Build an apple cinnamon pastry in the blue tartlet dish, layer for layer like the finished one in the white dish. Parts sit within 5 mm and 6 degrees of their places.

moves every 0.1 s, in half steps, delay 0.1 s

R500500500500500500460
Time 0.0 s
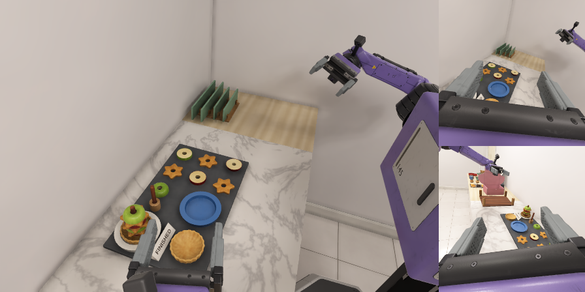C540 R585588439432507427430464561094e697607450 L493594314506507600600494494094e565562236

R488492503496500501460
R471480506490500502460
R439466513482500504480
R410456518476502503500
R385452519472504502500
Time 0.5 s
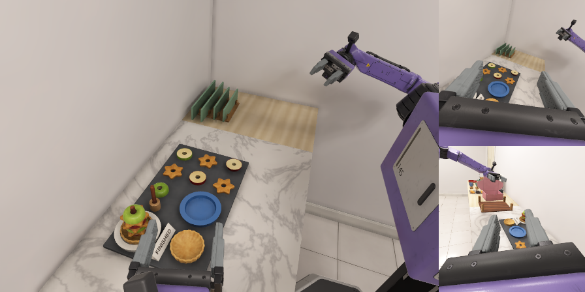C540 R575582440433499426430469564044e690605459 L493594314506507600600494494094e565562236

R374456515471508500500
R371466509472510496500
R370476504476512493500
R369488498477512489500
R367498492481514486500
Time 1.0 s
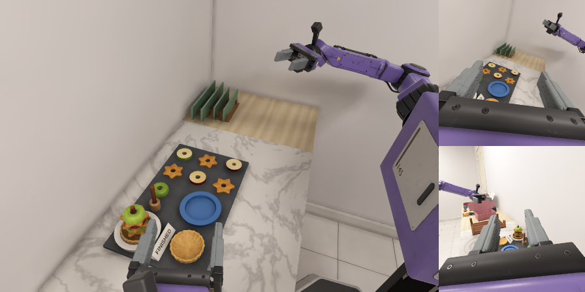C540 R545575442428487432433487573044e667595475 L493594314506507600600494494094e565562236

R368510484482516483500
R368520477486516483500
R373530470488516480500
R378538465491516479500
R382546456493516477500
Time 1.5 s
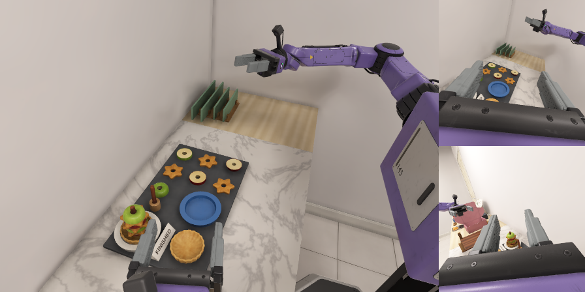C540 R515580436420491441440504580044e642582480 L493594314506507600600494494094e565562236

R387554451497516476500
R394560443498516474500
R403566437500514473500
R411570431502514473500
R418576426504514472500
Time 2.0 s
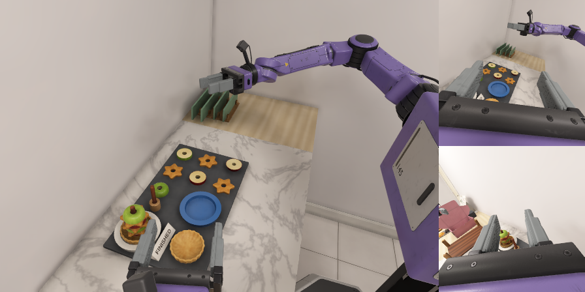C540 R490594423414507450452516586044e617578476 L493594314506507600600494494094e565562236

R428580422508512472500
R435582416508512472500
R446584413511510473500
R456588409512510471500
R466588407514510470500
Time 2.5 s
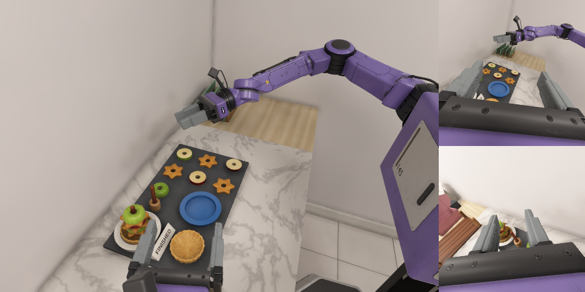C540 R476613403414530458463520591044e596580464 L493594314506507600600494494094e565562236

R475588403516508472500e422488425
R487588401518506471500
R494588399518506471500
R507586398518506471500
R516586396520504471500
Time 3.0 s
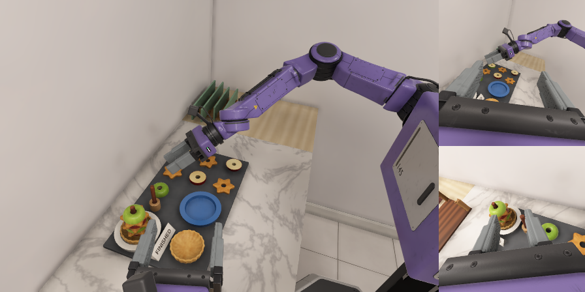C540 R472633380422554468472514595044e579577445 L493594314506507600600494494094e565562236

R527582398521502473500
R533576399521502473500
R542572401521500473500
R549568404521500473500
R548556418518500478500
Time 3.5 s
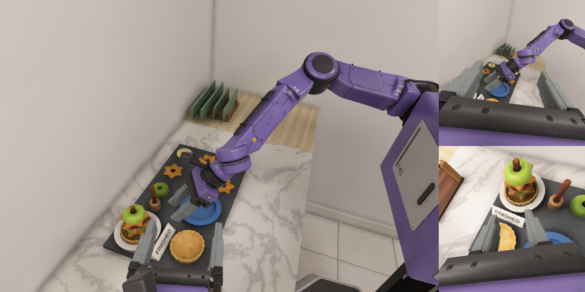C540 R480652357436574480474504597044e570577422 L493594314506507600600494494094e565562236

R538538441513500485500
R523520466509498492500
R511508485
R503502497500500498500
hold
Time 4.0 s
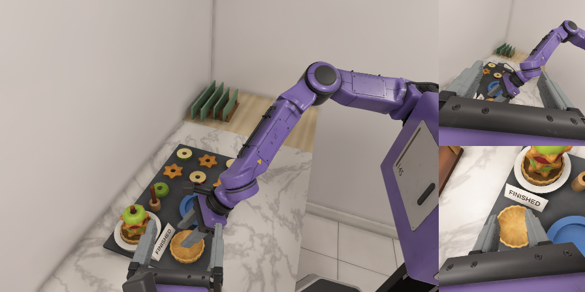C540 R486657348441579484474500597044e569578414 L493594314506507600600494494094e565562236

hold
R498510502
R498520502
R498534502
R498540502
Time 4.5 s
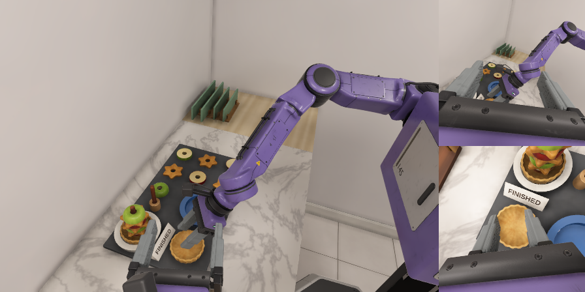C540 R485660349442580484474500597044e569580414 L493594314506507600600494494094e565562236

R500542500
R500538502
R500530502
R500520502
R500510500
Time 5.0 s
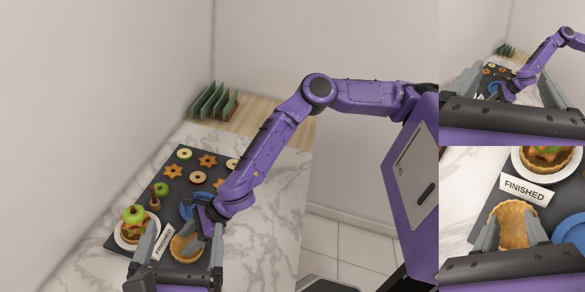C540 R485668349442580484474500597044e568586412 L493594314506507600600494494094e565562236

hold
hold
hold
R500500500500500500512
hold
hold
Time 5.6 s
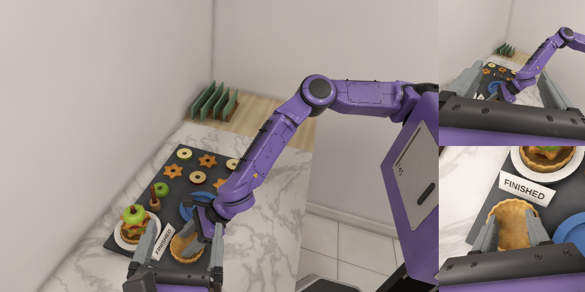C540 R485669349441579484474500597055e568586412 L493594314506507600600494494094e565562236

hold
R502490500
R502470502
R504444518
R510424547
R517430580
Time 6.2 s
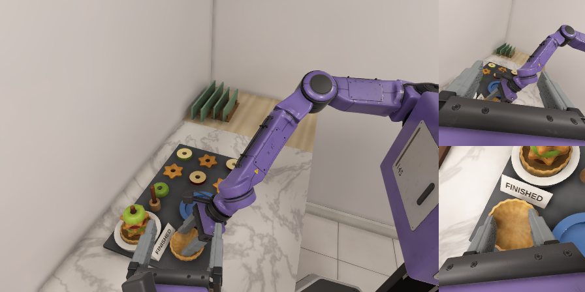C540 R486662351441579484474500597054e569580417 L493594314506507600600494494094e565562236

R523456606
R525492615e532468591
R525524615
R523540595
R516544564
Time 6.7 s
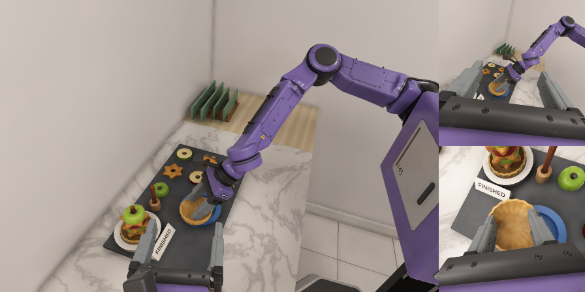C540 R491657374441579484474500597054e576573437 L493594314506507600600494494094e565562236

R509532533
R503516514
R501504504
hold
hold
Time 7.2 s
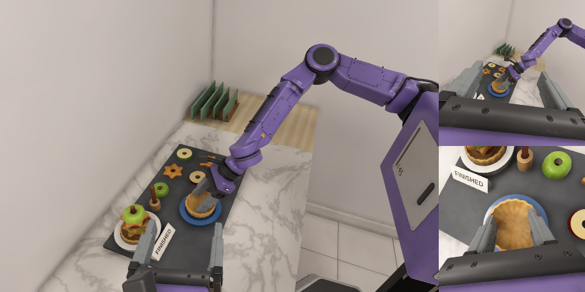C540 R493663381442580484474500597054e577575439 L493594314506507600600494494094e565562236

R500510502
R498520502
R500524500
R500516500
R500508500
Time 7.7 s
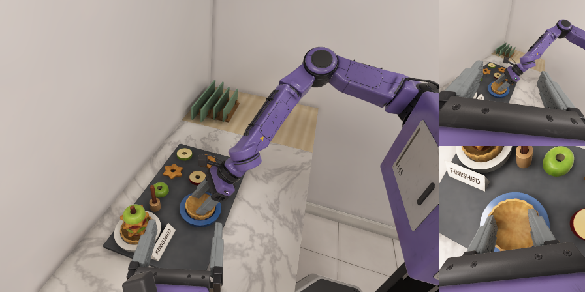C540 R492666381442580484474500597055e576578439 L493594314506507600600494494094e565562236

hold
hold
hold
hold
R500500500500500500490
R500500500500500500490
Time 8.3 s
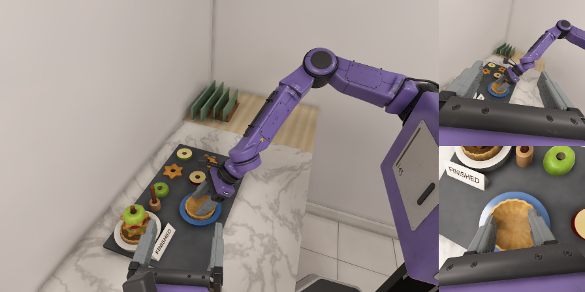C540 R492667381441580484474500597052e576578439 L493594314506507600600494494094e565562236

hold
R500500500500500500503
R502490502
R503472503
R513458522500506500500
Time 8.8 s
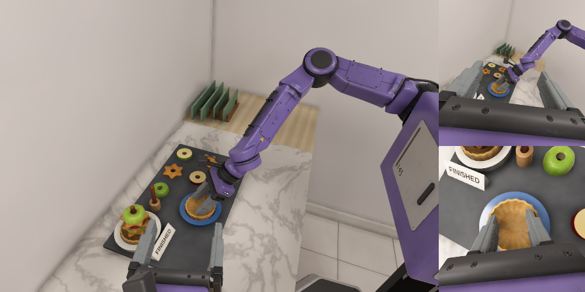C540 R493665381441580485474500597047e576577439 L493594314506507600600494494094e565562236

R527452551500512498500
R544460581500520498500
R552470597499524496500
R557482602501528496500
R557490604501530496500
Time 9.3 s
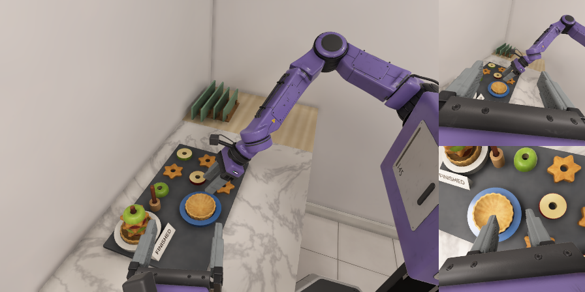C540 R502656398441580493489501599047e586568452 L493594314506507600600494494094e565562236

R557496604501532496500
R557500604501532496500
R557504604501530496500
R557510602501526496500
R549512586499520496500
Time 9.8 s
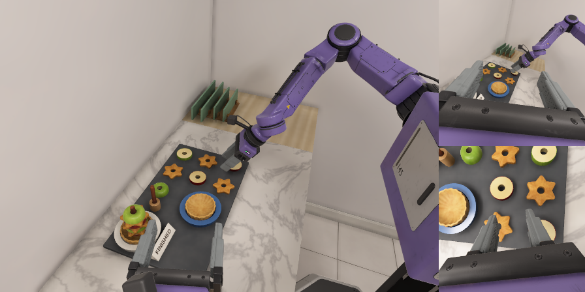C540 R515656422443582507513500599047e601566464 L493594314506507600600494494094e565562236

R536514564499514496500
R521512539
hold
hold
hold
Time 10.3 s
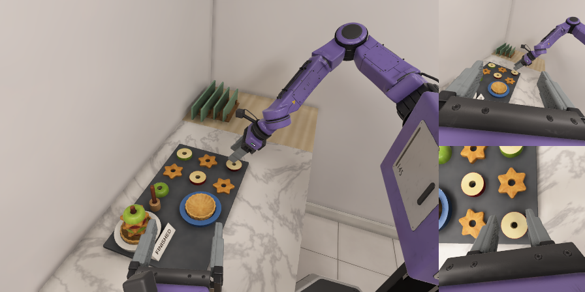C540 R520658431445583510519500598047e607568469 L493594314506507600600494494094e565562236

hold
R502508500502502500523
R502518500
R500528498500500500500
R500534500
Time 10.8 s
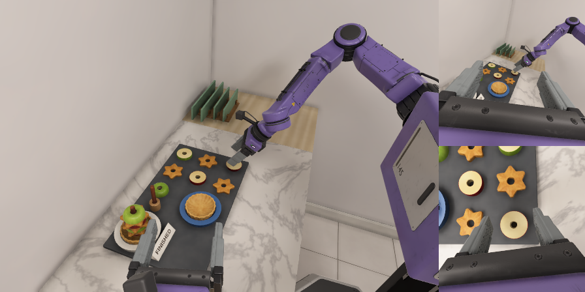C540 R520661431445583511520500598070e605569468 L493594314506507600600494494094e565562236

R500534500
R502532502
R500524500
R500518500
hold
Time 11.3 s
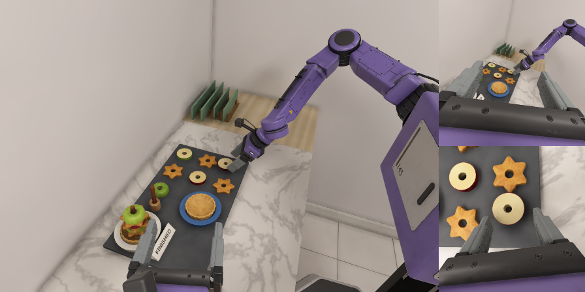C540 R520668431445583511519500598070e603573468 L493594314506507600600494494094e565562236

hold
hold
R500486498
R500472498
R500462498
R502464500
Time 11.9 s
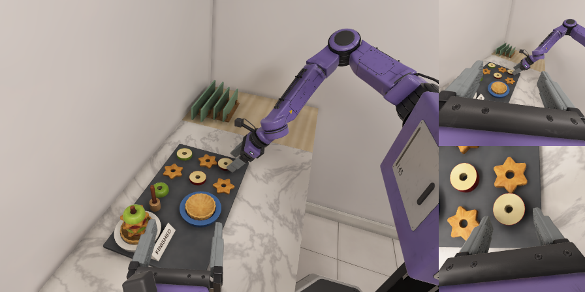C540 R520665431445583511519500598070e604571468 L493594314506507600600494494094e565562236

R500476500
hold
R500498500
hold
hold
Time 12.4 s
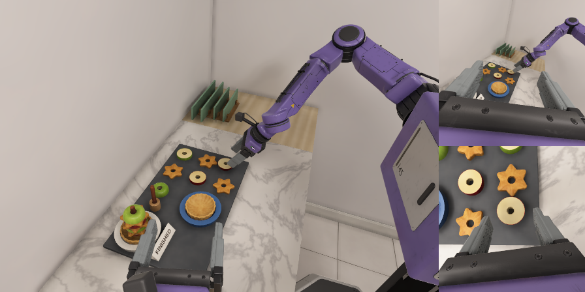C540 R520661431445583511519500598070e605569468 L493594314506507600600494494094e565562236

R476512503
R454524506
R454532506
R470530502
R488524501
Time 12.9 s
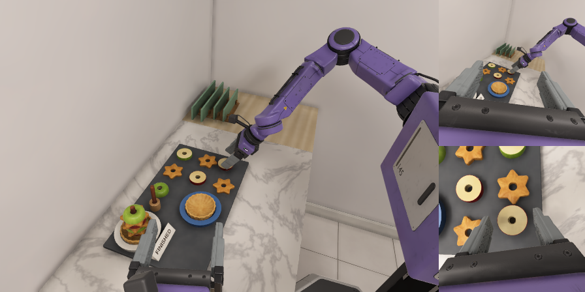C540 R513665431445583511519500598070e599572465 L493594314506507600600494494094e565562236

R498516500
hold
hold
hold
R500500500500500500483
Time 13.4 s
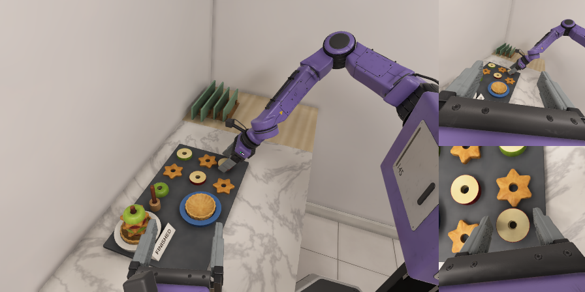C540 R513668432445583511519500598070e598573465 L493594314506507600600494494094e565562236

hold
hold
hold
R500496500
R499480494500500500496
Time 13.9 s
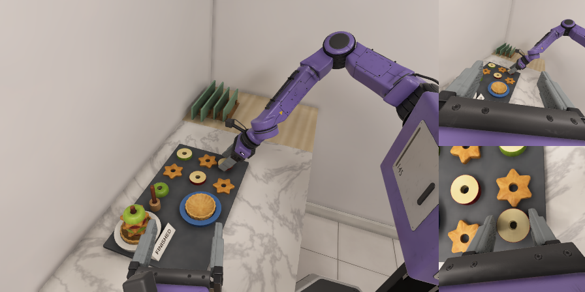C540 R512668432445583511519500598056e598573465 L493594314506507600600494494094e565562236

R494462481500498500500e498472490
R478452447500490500500
R465454413500484500500
R453464387500480500500
R451474378500476500500
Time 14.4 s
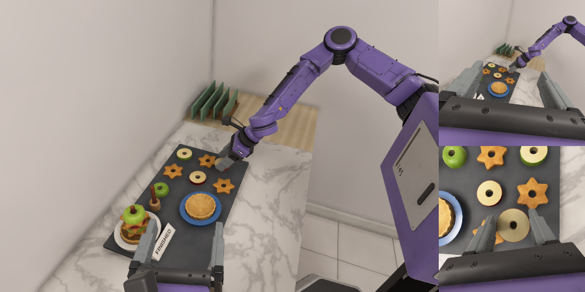C540 R507659418444583506511500599056e593568458 L493594314506507600600494494094e565562236

R451486376500474500500
R453492377500474502500
R453500379500478502500
R455504387498480502500
R464510410498486500500
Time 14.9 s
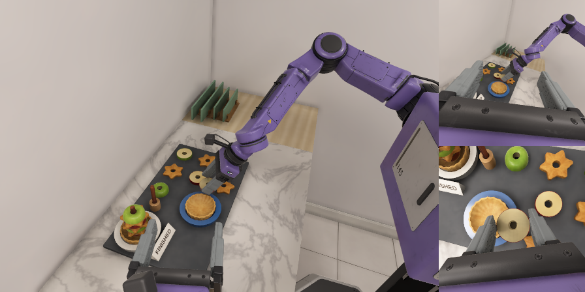C540 R496658389444583496492499600056e579570442 L493594314506507600600494494094e565562236

R477512440
R487508470500496500500
hold
hold
hold
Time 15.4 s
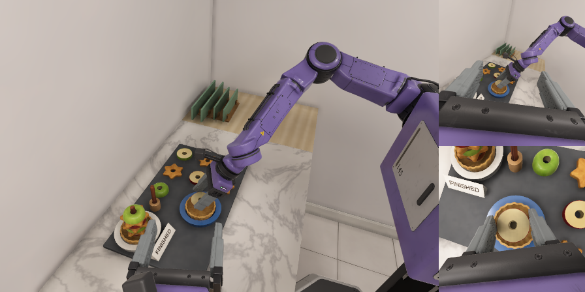C540 R492659381445583494488500599056e576573436 L493594314506507600600494494094e565562236

hold
R500514500
R500528500
R500532500
R500522502
R500512502
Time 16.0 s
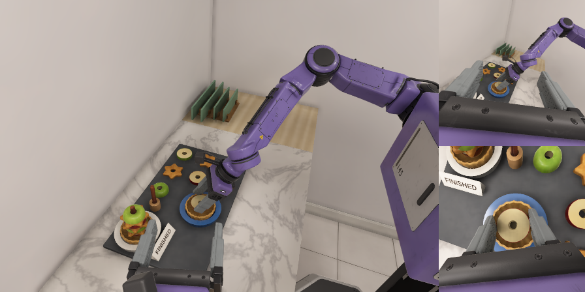C540 R492664381445583494488500599056e575576435 L493594314506507600600494494094e565562236

hold
hold
hold
R500500500500500500510
R500500500500500500508
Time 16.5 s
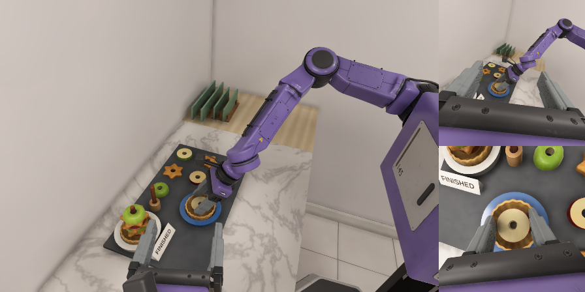C540 R492665381445583494488500599056e575576435 L493594314506507600600494494094e565562236

hold
hold
R502496502
R503484503
R508472510500502500500
R526474533500506500500
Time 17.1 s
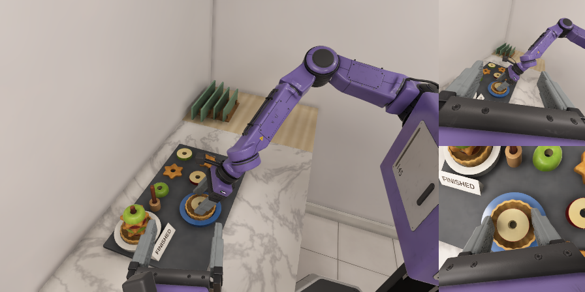C540 R493662382444583494488500599064e575575436 L493594314506507600600494494094e565562236

R544484560500510502500
R556496580500514502500
R559504583498518502500
R559512581498518500500
R555518574500516500500
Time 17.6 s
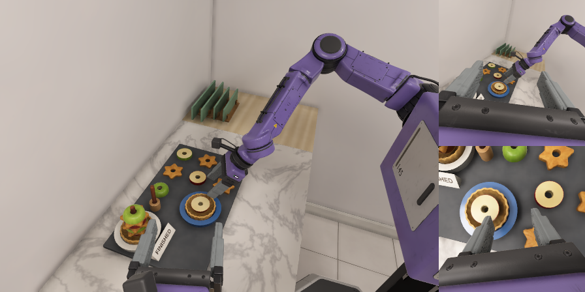C540 R505661398443582500500500600064e584570450 L493594314506507600600494494094e565562236

R543518558500512500500
R529516539
R514512519
hold
hold
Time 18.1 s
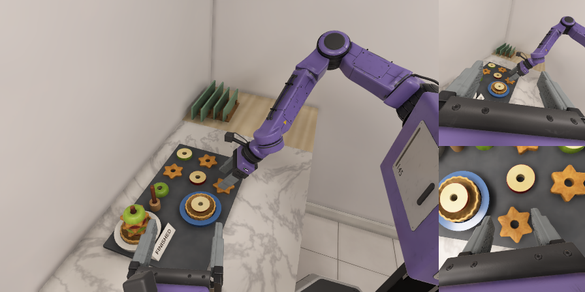C540 R511664407443582502505500600064e589571456 L493594314506507600600494494094e565562236

hold
hold
R500510502
R500522502502502500500
R500532502
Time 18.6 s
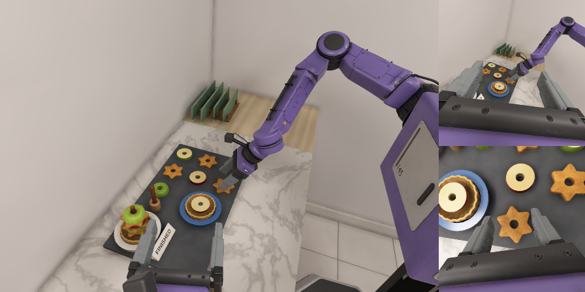C540 R511666407443582503505500600064e589572456 L493594314506507600600494494094e565562236

R500530500
R500524500
R500514500
R500508500
R500502500
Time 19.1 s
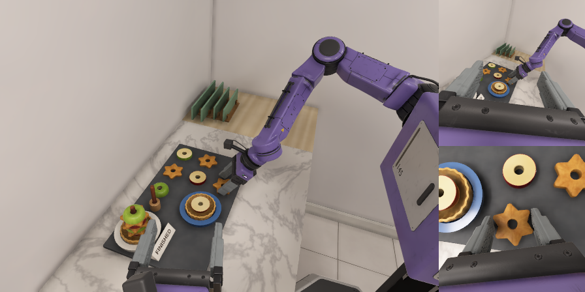C540 R511671407443582504506499600064e587575455 L493594314506507600600494494094e565562236

hold
hold
R500500500500500500497
R500500500500500500496
R500500500500500500497
hold
